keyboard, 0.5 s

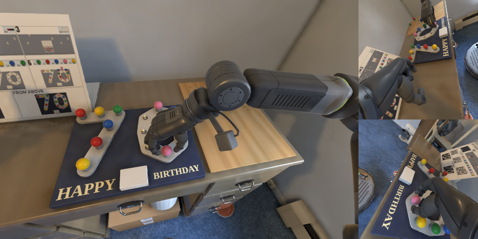R -6 350 201, 0 100 0, -100 0 -7, 35, tips 15 22 125, 23 71 126, 6 72 126, -10 40 66, -22 39 59. L -408 258 118, 0 100 0, -74 0 -68, 32, tips 16 -15 108, 16 -79 109, 6 -44 74, -10 -40 66, -21 -39 59. Base. Head -15 33. Camera 411, 6 75 66, 100 -8 0

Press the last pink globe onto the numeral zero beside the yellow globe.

R> r3 x1
